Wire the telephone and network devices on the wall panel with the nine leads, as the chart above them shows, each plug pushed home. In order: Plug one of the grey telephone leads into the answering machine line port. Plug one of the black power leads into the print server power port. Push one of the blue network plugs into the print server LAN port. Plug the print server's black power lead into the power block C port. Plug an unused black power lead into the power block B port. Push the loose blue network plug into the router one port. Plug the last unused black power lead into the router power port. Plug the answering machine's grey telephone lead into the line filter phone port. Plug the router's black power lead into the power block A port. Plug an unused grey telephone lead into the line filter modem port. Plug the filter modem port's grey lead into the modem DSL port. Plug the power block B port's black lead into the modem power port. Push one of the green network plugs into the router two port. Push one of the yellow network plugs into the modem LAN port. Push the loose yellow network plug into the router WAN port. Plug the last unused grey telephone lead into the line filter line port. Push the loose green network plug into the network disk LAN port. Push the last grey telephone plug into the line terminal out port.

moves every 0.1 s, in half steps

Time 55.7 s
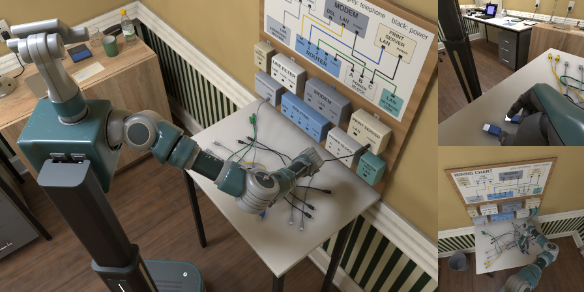C550 R518802439472582450413500549013t516527624i515566626m507543574r490540566l478539559e507726401

R488518470
R489526477500498500500
R493528488
R496524498
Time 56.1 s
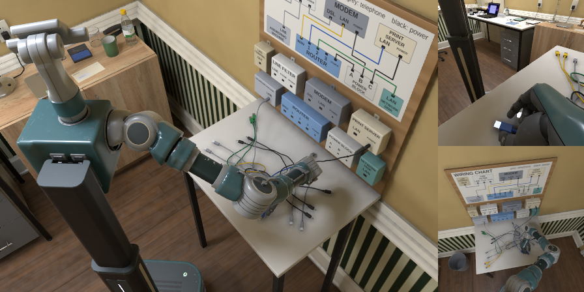C550 R516806434472582450413500549013t516527624i515566626m507543574r490540566l478539559e505728399

R497518501
R497512501
R496508498
R498506499
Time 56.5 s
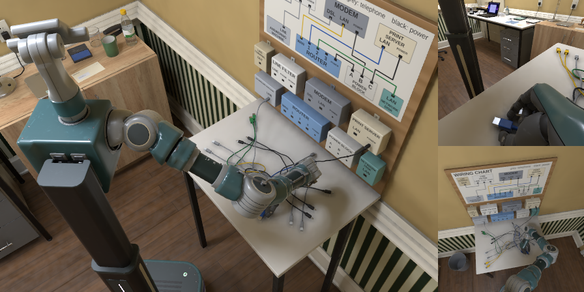C550 R516810435472582450413500549013t516527624i515566626m507543574r490540566l478539559e505730401

R498506499t499500500
Rt498500500
hold
Ri498500499
Rt497500500
R499502497503500504500
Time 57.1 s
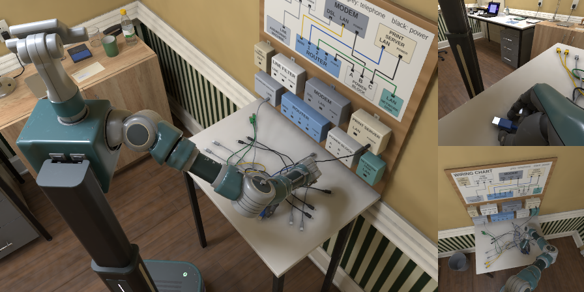C550 R516810435472582450413500548012t517527624i515566625m507543574r490540566l478539559e505730402

R499500497506502507500t497503500i499498500
R496500498504502506500t498505500i500497500
Ri500496500
Rt498505500i500496501
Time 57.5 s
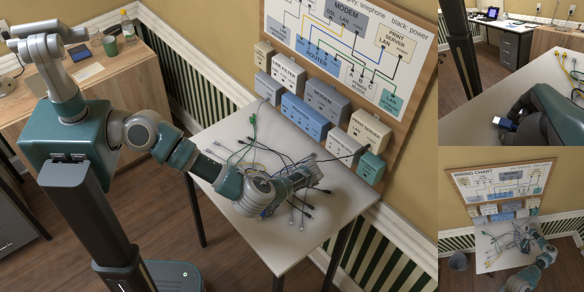C550 R516810435469582451413496549008t517530625i515564625m507543574r490540566l478539559e505731402

Rt498505500i501496501
Rt498505500i501495500
Rt498506499i501493499
Rt498505498i501494498
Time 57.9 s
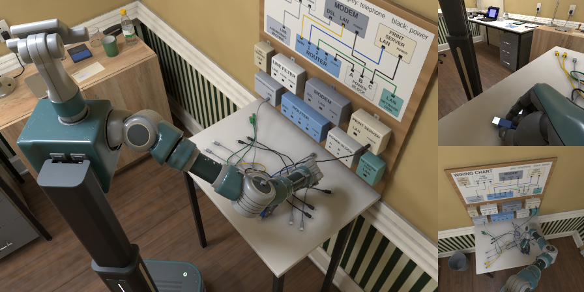C550 R516810435469582451413496549004t518533625i516560626m507543574r490540566l478539559e505731402

Rt499513495i502487495m500500498r500500498l501500498
Rt500521492i504480492m500500497r500500497
Rt500523491i503479491l501500497
R496502498m500500497r500500497
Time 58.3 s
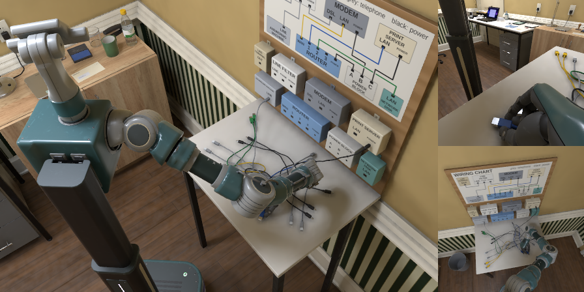C550 R516810434469582451413496549002t518534624i518559626m507543572r490540564l479539557e504731402

Rm500500497r500500497l501500498
R496494500t500521492m500500497l501501498
R494484499m500500497r500500497l500501498
R495470496t500518493i503482493m500500497l500500498
